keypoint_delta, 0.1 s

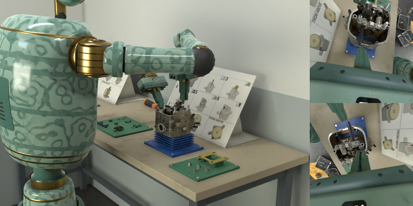R 112 413 1632, 0 100 0, 81 0 59, 4. L 29 466 1700, 37 78 -51, -81 0 -59, 0. Base. Camera 606, 0 26 97, 100 -1 0

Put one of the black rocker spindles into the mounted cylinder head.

R500503500 L500500500 B500500500
